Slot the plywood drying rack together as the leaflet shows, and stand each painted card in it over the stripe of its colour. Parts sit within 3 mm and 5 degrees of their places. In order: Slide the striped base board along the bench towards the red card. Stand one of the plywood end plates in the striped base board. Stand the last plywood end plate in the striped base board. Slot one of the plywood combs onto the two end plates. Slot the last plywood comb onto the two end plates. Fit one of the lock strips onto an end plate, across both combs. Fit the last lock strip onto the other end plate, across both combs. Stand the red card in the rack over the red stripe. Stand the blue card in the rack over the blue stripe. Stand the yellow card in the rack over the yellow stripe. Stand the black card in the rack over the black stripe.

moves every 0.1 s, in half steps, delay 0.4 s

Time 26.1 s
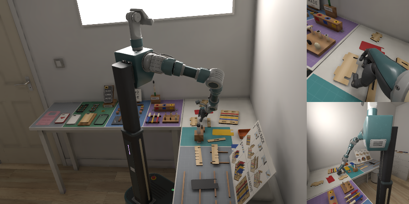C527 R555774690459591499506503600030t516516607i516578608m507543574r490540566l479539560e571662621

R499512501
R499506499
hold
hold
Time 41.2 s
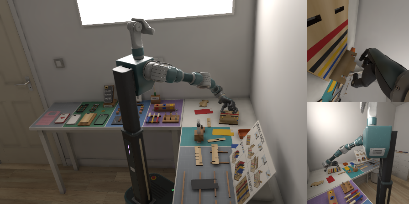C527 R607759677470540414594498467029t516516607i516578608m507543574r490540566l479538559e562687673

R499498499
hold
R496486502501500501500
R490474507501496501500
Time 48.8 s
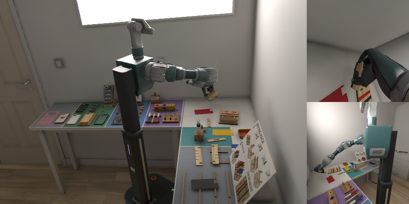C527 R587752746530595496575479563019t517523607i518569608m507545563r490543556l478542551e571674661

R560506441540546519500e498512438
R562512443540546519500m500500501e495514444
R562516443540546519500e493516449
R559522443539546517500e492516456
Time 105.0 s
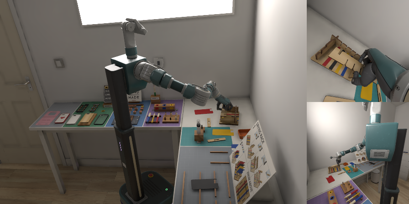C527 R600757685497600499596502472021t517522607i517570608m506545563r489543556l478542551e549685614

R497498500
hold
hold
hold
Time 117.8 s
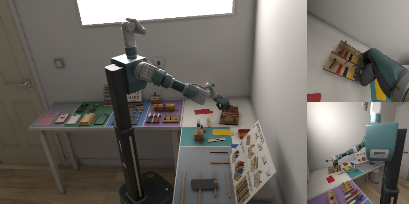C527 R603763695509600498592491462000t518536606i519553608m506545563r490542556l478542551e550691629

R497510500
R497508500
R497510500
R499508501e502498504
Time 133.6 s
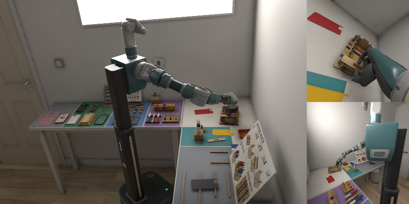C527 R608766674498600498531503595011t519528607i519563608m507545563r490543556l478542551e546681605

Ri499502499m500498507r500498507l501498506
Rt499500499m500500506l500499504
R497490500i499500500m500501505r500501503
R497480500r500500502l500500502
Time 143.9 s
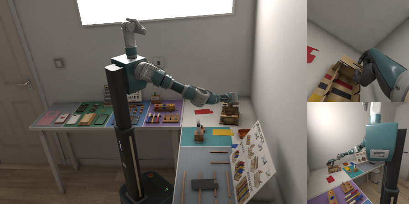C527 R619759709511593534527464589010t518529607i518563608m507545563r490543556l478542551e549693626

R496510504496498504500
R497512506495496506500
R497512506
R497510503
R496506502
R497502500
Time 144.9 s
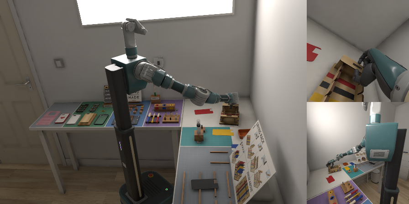C527 R619763710506595532527468591010t518529607i518563608m507545563r490543556l478542551e549694631

hold
hold
hold
R496500502497500500500
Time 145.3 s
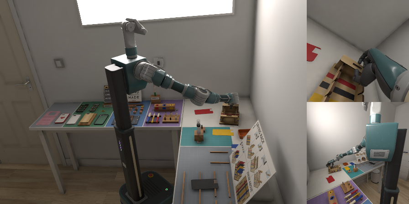C527 R619764711506595532527468591010t518529607i518563608m507545563r490543556l478542551e549694632

R497500503496500502500
R499500504493500502500
R499500507492500503500t500514492i503486493
R499502507485500505500
R497500506479500508500
R496500504476500508500
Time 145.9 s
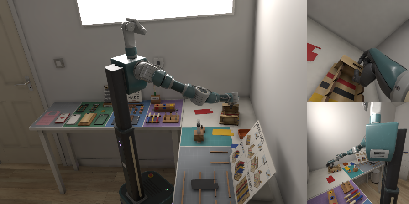C527 R619764711506595530527469591010t518529607i518563608m507545563r490543556l478542551e549693632

R496502504473500508500
R496502504473500508500
R494502503475500506500
R494504503482498505500
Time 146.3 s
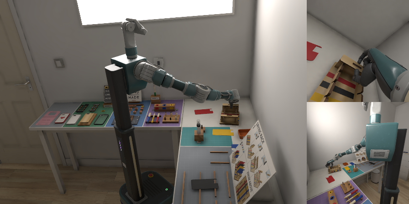C527 R620764711503598521528479594010t518529607i519563609m507545563r490543556l478542551e552690636

R494504500489498503500
R496504499
R496504499497500500500
hold
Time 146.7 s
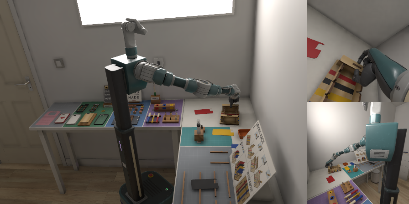C527 R620765711497600503529498596010t518529607i519564609m507545563r490543556l478542551e554685643

hold
hold
hold
hold
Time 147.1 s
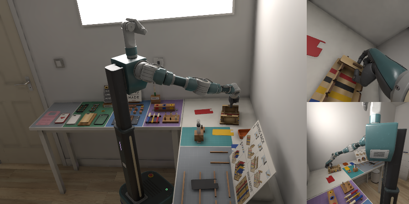C527 R620766711495600498529504596010t517529607i519564609m507545563r490543556l478542551e554685647

Rt500507497i500492497
Rt499500500i500499500
Rt500499500i500501500
Rt500498500i500502500
Rt500497500i500503500
Rt500496501i500503500
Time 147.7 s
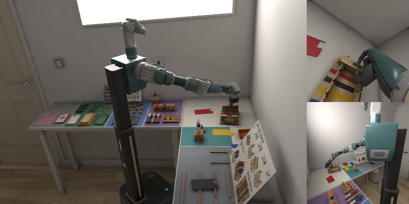C527 R620766711496600497529504596010t517529607i519564609m507545563r490543556l478542551e554685647

Rt499495500i499505500m500499504r500499504l500499501
Rt500497499i499503499m500498507l500498505
Rt500500499i499502499m500499509r500498507l500499504
Ri499500499l500499502
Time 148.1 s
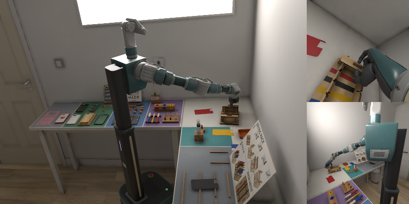C527 R619767711495600497529504596013t517527607i519566609m507545563r490543556l478542551e554685647

R496490499m500501504r500501503l501500502
R494478500r500500502
R494468500m500500502r500500502
R496466499r500499502l500500502e507478487
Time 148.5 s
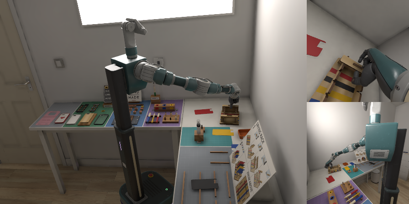C527 R619767711495600497529504596018t517523606i518570608m507543569r490541560l478540555e554685647

R496474499
R497484500l500500502
hold
hold
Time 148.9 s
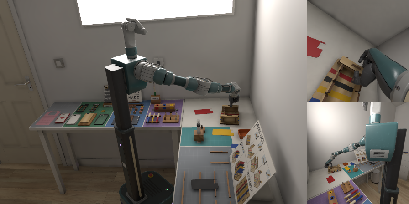C527 R619763711496600497529504596017t517524606i517570608m507544573r490541564l479540557e555683644

Rl500499501
hold
hold
R494498500
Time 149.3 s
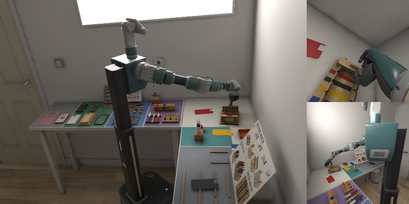C527 R620760711496600497529504596017t517524606i517570608m507543574r490540566l479540559e556681643

hold
R494496500
hold
hold
R496498499
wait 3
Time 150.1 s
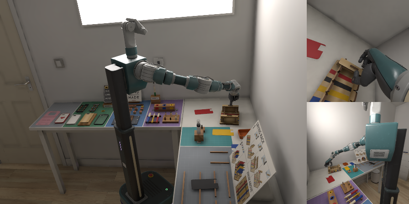C527 R619760711496600497529504596017t517524606i517570608m507543574r490540566l478539560e556680642

R490478502t499494500i499506500
R480458503500496497500t498491501i499509500
R452444513500488494500t499492501
R417450521500478492500
R396468529501474490500e501470449
R393492529500472489500
R406528527501476490500
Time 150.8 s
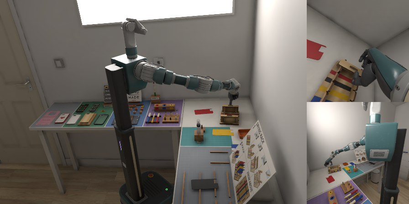C527 R618756711496600497528504596024t516520606i516575608m507543574r490540566l478539560e557678639

R423560521501480493500
R438588516500484494500
R448594514500486494500
R461586513500490497500e488542524
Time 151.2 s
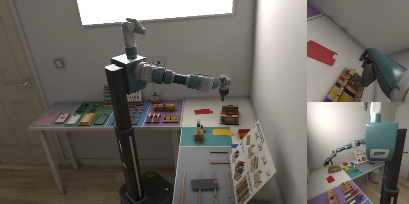C527 R601750716504600497512502599030t516516607i516578608m507543574r490540566l478539560e557672628

R476566508500496497500
R489536503
R493514499
hold
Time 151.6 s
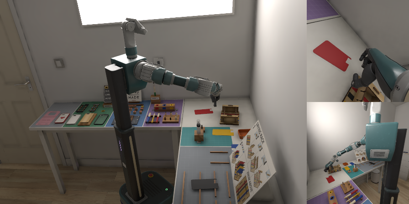C527 R587766720509600498499502600030t516516607i516579608m507543574r490540566l478539560e555679630

R497498500
hold
R497498500500498500500
R497498500
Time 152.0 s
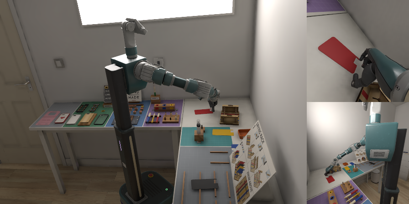C527 R585775721510599498497502600030t516516607i516578608m507543574r490540566l478539560e554684633

hold
hold
R496508502
R496520502
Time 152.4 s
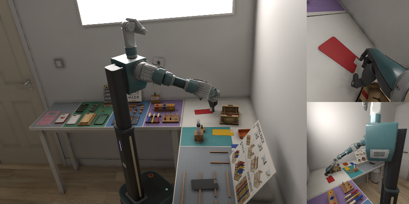C527 R585775721510599499497502600030t516516607i516578608m507543574r490540566l478539560e554684633

R494528500
R497526500500500497500
R497518500
R499510501
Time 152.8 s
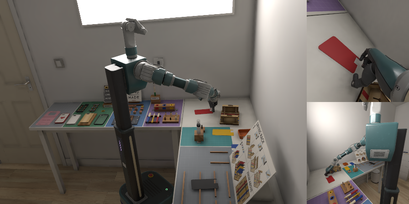C527 R585776721510600499496502600030t516516607i516578608m507543574r490540566l478539560e554684633

hold
hold
R499504499t500502499i500498500
R499506499t500504499i500495500
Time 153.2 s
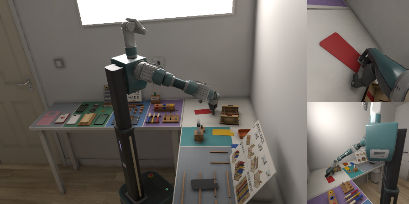C527 R585781721511599499496502600030t516516607i516578607m507543574r490540566l478539560e552688635

hold
Rt501505500i500496501
Rt501504500i500496501
Ri500496501
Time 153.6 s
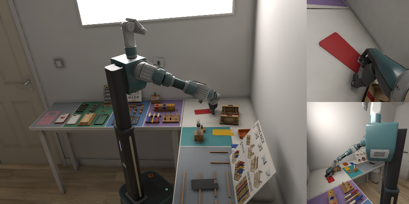C527 R585781721511599499496501600029t516516607i516577607m507543574r490540566l478539560e552688635

Ri500496501
Rt500502500i500496501
Ri500496501
Ri500498500
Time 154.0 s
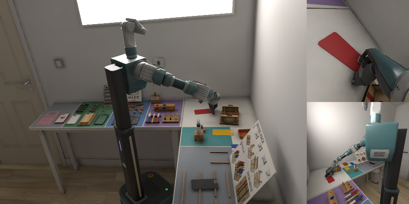C527 R585781721511599499496501600022t516521606i517572607m507543574r490540566l478539560e552689636

R496502496t501507498i501493498m500500497r500500498l501501498
R496500496t501513495i502488495r500500497
R496498496t501515495i502486495m500500497l501501497
R497494497i503485494m500500497r500500497
R496484499t501516495m500500497r500500497l500500498
R496474502m500500497l500500498
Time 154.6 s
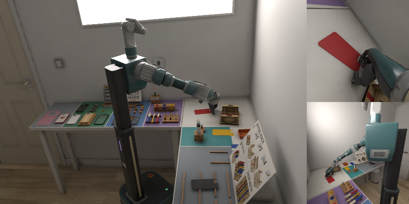C527 R585781721511599499496501600019t517522607i517570607m507543574r490540565l479539560e552688636

R496468502t500516494m500500497r500500497l500500498
R497470500
R497480500m500500497r500501497l500501498
hold
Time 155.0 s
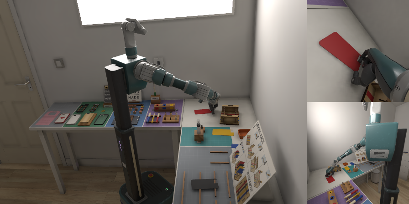C527 R585780720511599499496502600019t517523607i517570608m507544569r490540561l479540556e553687635

Rm500500497l500501498
R497498500m500501498r499501498l500501498
R497496500
R496482499
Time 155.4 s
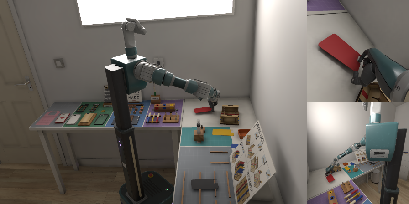C527 R585775721511599499496502600019t518523607i518570608m507544566r490541559l479540554e554684633

R500462497e508476488
R514440485501504501500e511462477
R532426472500506503500
R548420460502510504500
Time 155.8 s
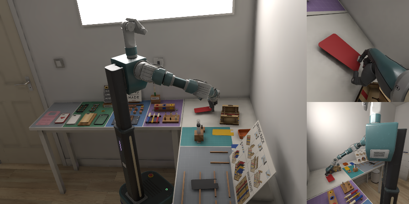C527 R585775721511599499496502600019t518523607i518570608m507544563r490542556l478542552e554684633

R558424453500512506500
R568442445500512506500
R576464440500514506500
R580486435502516504500
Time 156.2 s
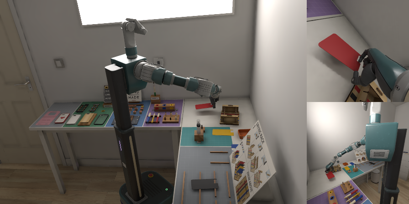C527 R588764718510599499498501600019t518523607i518570608m507544563r490542556l478542551e556677628

R586502432502516504500e499510507
R586520432500516506500
R580530438502516504500
R555540456500512503500
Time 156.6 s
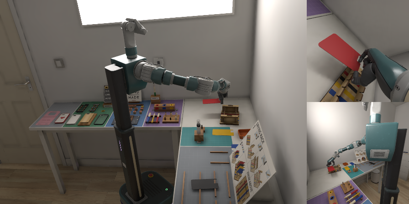C527 R602752707506600499507501600019t518523607i518570608m507544563r490542556l478542551e555673622

R533540473
R512526490500502500500
hold
R496498499
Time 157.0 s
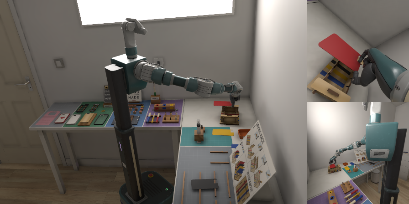C527 R620756693502600499519500598019t518523607i518570608m507544563r490542556l478542551e555677625

hold
hold
hold
hold
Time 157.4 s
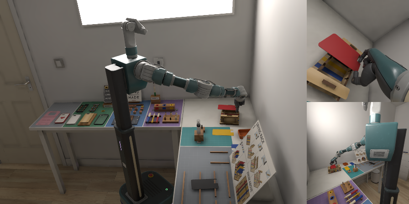C527 R625761690501600500521500598019t518523607i518570608m507544563r490542556l478542551e555681631

R496502502499502499500
R496508502500502497500
R494516500498502496500
R494518500
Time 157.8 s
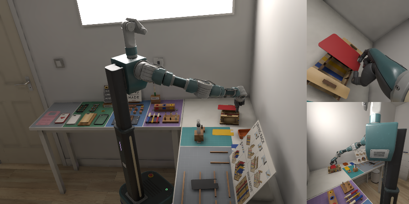C527 R625762690501600499521500598019t518523607i518570608m507544563r490542556l478542551e554681631

R496514502500500497500
R497508500
hold
hold
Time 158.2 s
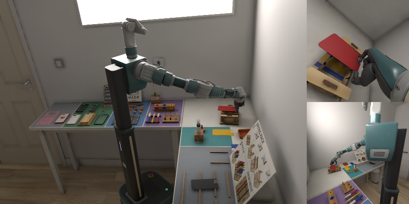C527 R625764690503600498523501597019t518523607i518570608m507544563r490542556l478542551e554682631

hold
Rt500508497i501492497
Rt501500500i500499500
Rt500499500i500501500
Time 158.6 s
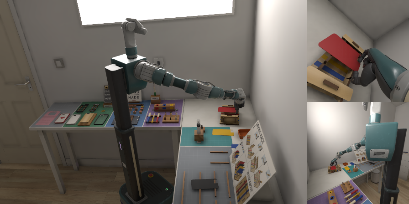C527 R625766690504600499522500597019t518523607i518570608m507544563r490542556l478542551e554684632

Rt500498500i500502500
Rt499497500i500503500
Rt498493500i499507500m500499504r500500503l500499501
Ri499507500m500500506r500499503l501497503
Ri499505500m500500506r500499507l501498505
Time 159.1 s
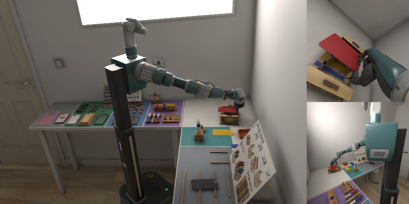C527 R625766690504600499522500597020t518523607i518570608m507544563r490542556l478542551e554684632

Rm500500506l500499503
Ri499500500m500499505r500500503l500500502
Rr500500502l500500502
Rr500500502
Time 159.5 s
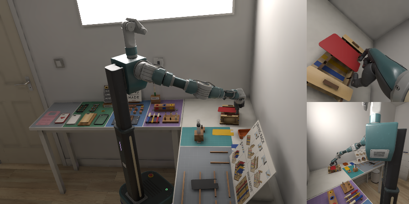C527 R625766690504600499522500597030t516516607i517578608m507544568r490541559l478540553e554684632

R494492500
R494486500m499500501r500500502l501500502
R494480500
R496478502
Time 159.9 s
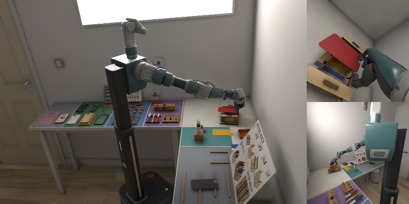C527 R625766690504600499522500597030t516515607i516578608m507543573r490541564l478539557e554684632

R496482502
hold
hold
R496496499
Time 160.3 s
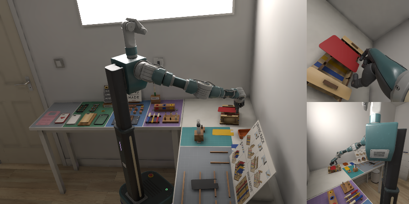C527 R625764690504600499522500597030t516515607i516578608m506543574r490541566l479539559e554683630

hold
hold
R471484511486492498500t500505499i500495500
R440472520470482494500t501509499i501493500e513448477
R413466528459472489500t500505499i501496499m501500499r500500499
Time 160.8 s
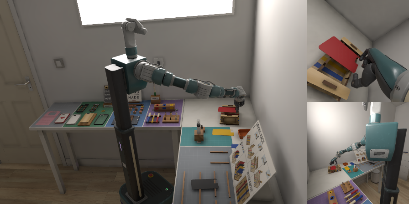C527 R625762690504600499523500597030t516515607i516578608m506543574r490541566l479539559e554682629

R403474527453468489500t500500499i500498500m500501500r500499500
R408480531450468489500t500501500i500496500
R420488532447468489500
R435494532447468489500
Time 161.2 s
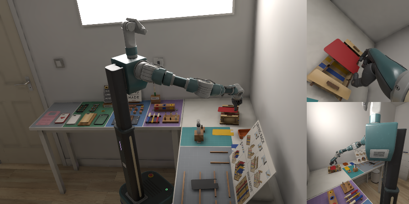C527 R620759691506599489517509598024t516520607i516574608m506543574r490541566l479539559e555677626

R444500533447466489500t500502500i500499500
R452506534449466488500t501505499i501494498m500500499r500501499l500500499e505492600
R459514535449466488500t500501500i500499500m501500500r500501500l500500501
R471524536449468488500t500502499i500497499l501500500
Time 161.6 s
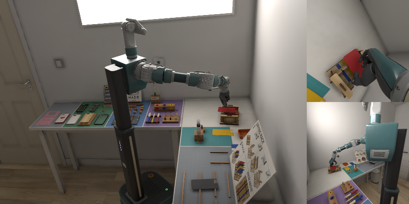C527 R603755696520589460497542591020t516522606i517570608m506544574r490540566l479539559e558667630

R481538537447468489500t500499501i500502501m500500501r500500501l500500501
R496546540449468488500
R501550540453468489500
R502540532464476491500
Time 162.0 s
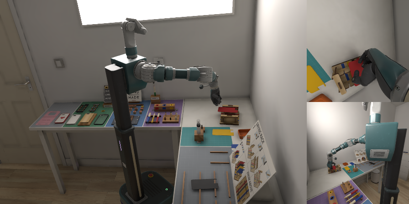C527 R594755702540567438483572567014t517526606i517566607m506544574r490540565l479539559e560665649

R501528520476484494500
R500512508487492496500
R499504501496496499500
R499500499
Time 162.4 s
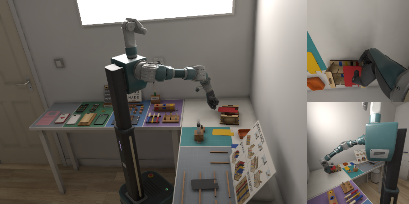C527 R594763710559539429478592532016t517525607i517568608m506544574r490540566l478539560e552674674

hold
hold
hold
hold
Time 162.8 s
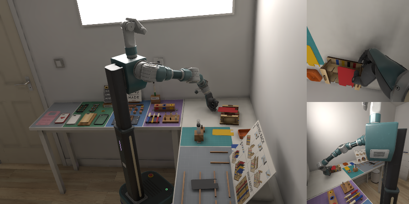C527 R595766713565529430479596520016t517525607i518568608m506544574r490540566l478539560e545680683

R501496496t500505500i500495500
R507496493
R517494485501500499500i500495500
R521496481501502499500t501502500i501495500
R519494482501502499500t501502500i501495500
R511496488i501495500
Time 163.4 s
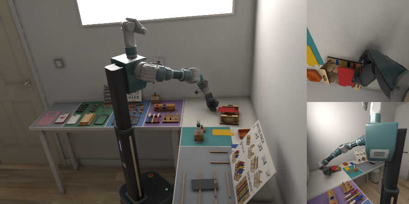C527 R595766712566529430479596520015t517526607i517567608m506544574r490540566l478539560e545680682

R504496493501500499500t500503500i501495500
Rt499503500i500495500
R497498500t499504500i500495500
Rt500504499i500495499
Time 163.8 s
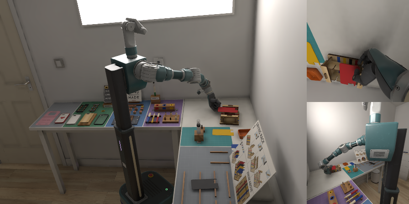C527 R599766709565529430479596521006t518531607i518561608m506544574r490540566l478539560e547680680

Rt500504499
Rt500503500
Rt500499500i500499500
Rt501504497i501495497m500500498r500500498l501500499
